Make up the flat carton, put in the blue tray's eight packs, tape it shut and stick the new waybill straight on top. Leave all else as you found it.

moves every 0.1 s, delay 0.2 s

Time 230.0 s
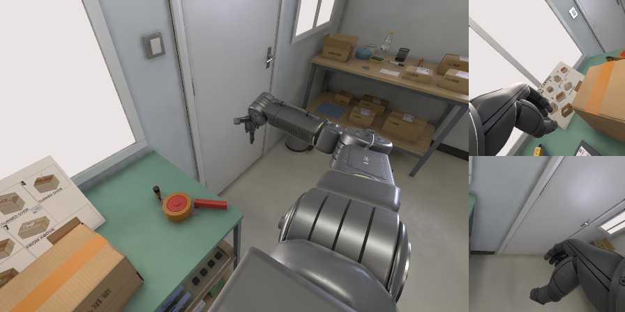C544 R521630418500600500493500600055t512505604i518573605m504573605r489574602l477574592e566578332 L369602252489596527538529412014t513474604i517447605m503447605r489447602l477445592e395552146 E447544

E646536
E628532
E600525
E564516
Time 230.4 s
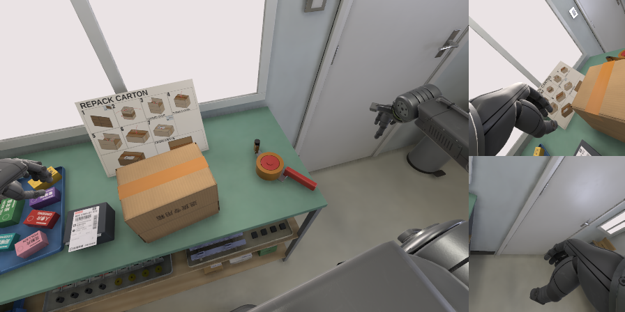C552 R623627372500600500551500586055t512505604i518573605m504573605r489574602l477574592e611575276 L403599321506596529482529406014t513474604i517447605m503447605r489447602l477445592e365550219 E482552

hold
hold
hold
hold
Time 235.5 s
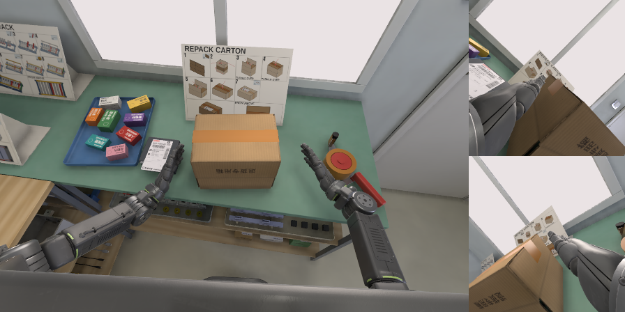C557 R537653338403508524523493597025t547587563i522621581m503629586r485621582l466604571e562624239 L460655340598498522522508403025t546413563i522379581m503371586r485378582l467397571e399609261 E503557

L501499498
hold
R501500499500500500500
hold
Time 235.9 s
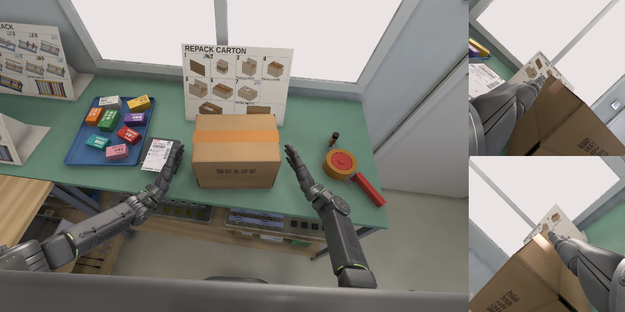C557 R531654339403498523524491597025t547587563i522621581m503629586r485621582l466604571e557624242 L460655340598498522522508403025t546413563i522379581m503371586r485378582l467397571e399609260 E503557

hold
hold
R501499499
R502499499 L501499499
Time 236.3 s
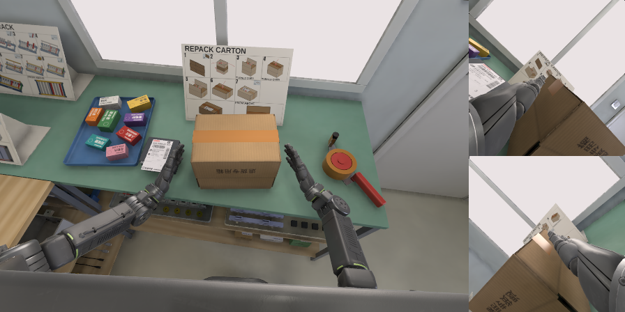C557 R531655339403498523524492597025t547587563i522621581m503629586r485621582l466604571e556624243 L460655340598498522522508403025t546413563i522379581m503371586r485378582l467397571e399609260 E503557

R503499499 L502499499
hold
hold
hold
hold
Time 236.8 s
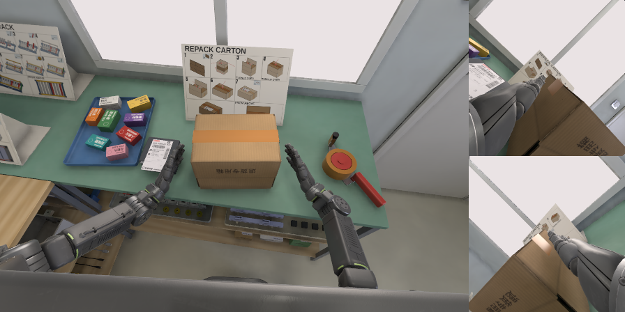C557 R531655339403498523524492597025t547587563i522621581m503629586r485621582l466604571e557624243 L461655340598498522522508403025t546413563i522379581m503371586r485378582l467397571e399609261 E503557

R491499499 L511499498
R482499499 L522499498
R476499498 L529499498
R476499498 L528499498
R480498498 L523497498
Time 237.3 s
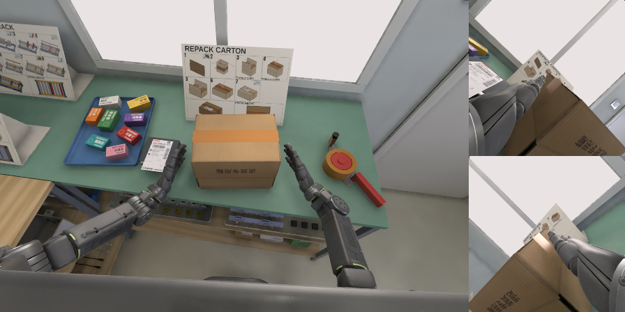C557 R529654339403498523523492597025t547587563i522621581m503629586r485621582l466604571e556625243 L463655340598498522522508403025t546413563i522379581m503371586r485378582l467397571e400610260 E503557

R485494499499499500500e499500496 L517494498499500500500
R490487499497499500500e506500492 L511487498497500500500
R494480499494499500500e514499488 L507480499494500500500
R496472500489499500500 L505472500489500500500
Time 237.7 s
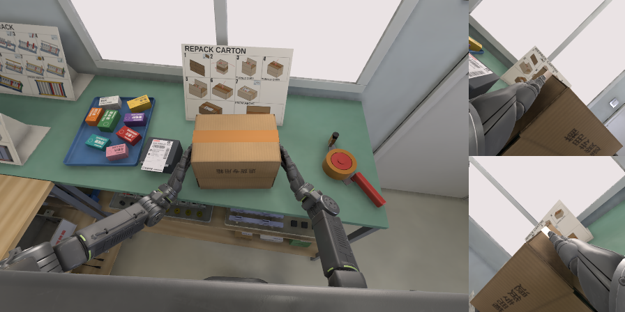C557 R522654339403499524524492597025t547587563i522621581m503630585r485622582l466604571e552625241 L471654340597498522522508403026t546413563i522379581m503370584r485378582l467397571e403612260 E503557

R498467501483499500500 L504466501484501499500i501502502m501503504r500502502
R498462503477499500500m501497504r500498503 L504462503477502499500m501504504
R498461503472499500500i501498502m501496505 L504460504472502499500m501505505
R499462505470498501500e594461529 L504462505469503499500m501505505
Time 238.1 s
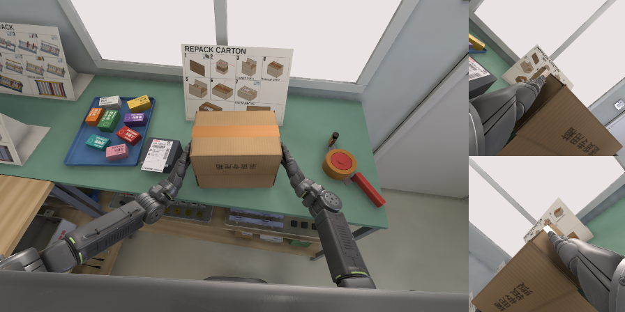C557 R521647340403502524524502597027t547587563i522622579m503632582r485623580l466604571e559624237 L472647340597500524524498403028t546413563i522378579m503368582r485376580l467397571e398610257 E503557

R500465505468498502500i501497503m502495506r500498502e579460536 L504466506467504499500i500502502m501504504r500503503
R503470507467497503500i501496504m502494507e551467536 L503470508466506498500i500503503m501505506
R504475510464496503500e526478535 L502475511464507497500m501506507r499504504
R504481514463495504500m501493508r500496504e513482539 L500480513463507495500m501507508r499503503e485471542
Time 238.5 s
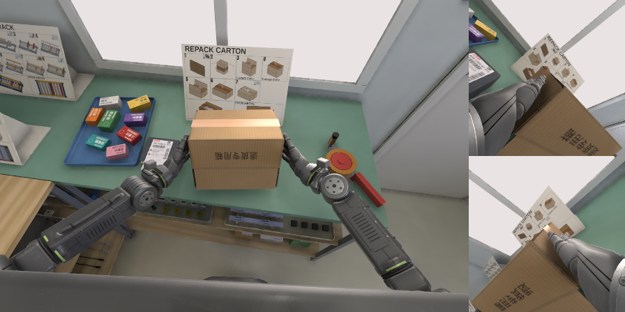C557 R521636342403508522523533592027t547587563i523622579m503632582r485624580l466604571e584615242 L472636343597507522523467408027t546413563i523378580m503369582r485377580l467397571e393606254 E503557

R504488517462494505500i500497504m501493508r500496505 L499487516462507494500r499503504e493475543
R505495519462493506500m500492509 L498494518462508493500m501505506r499502503e503483542
R506502521461493507500i499497504 L499501520462508492500
R506509522462494509500m500492509r499497504 L499508522462507491500i501502503r500504504
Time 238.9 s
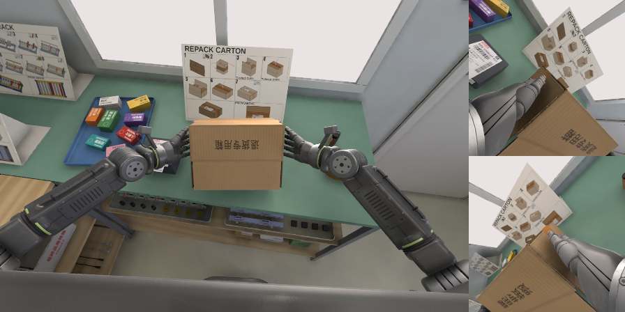C557 R523630346402511515519566572026t547587563i523621581m504631583r486622581l466604571e592609252 L471631347598511514518433428026t546413563i522379581m504369583r485378580l467397571e388599264 E503557

R506515522462495509500r499498502 L499514523463506490500m501506507
R504519521466496509500i500499501m501492508r499497503 L499518521466505490500i500503504r500504504
R502520517472496508500r500498502 L500520517472504492500i500502503m501506508
R500519512479498507500r500499500e477489535 L501519512479503493500i500502502m501507508r499504504
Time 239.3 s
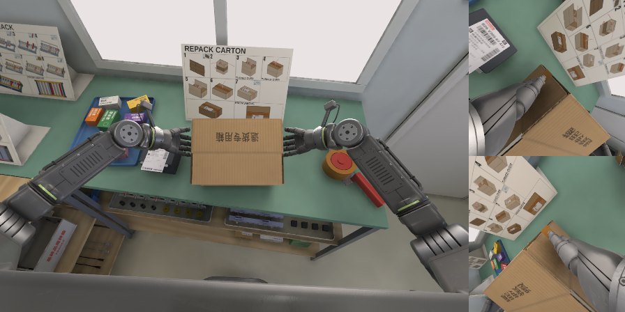C558 R526633352400508506510591540025t547587563i522619583m504630585r485621583l466604571e588605266 L469633353600508504509409460026t546413563i523380581m504369583r485378581l467397571e393597275 E503557

R499518507486498505500i500501499r500500499e482491526 L503518508487502495500m500508509
R498516503492499504500i500501498r500500498e486493519 L504516504492501496500i499505505m500507508
R498514502495500503500i500501498r499500498 L505514501495501496500i499501500m500507508r500502503
R498511500497500503500i500501499m501492508r499500498 L503511500
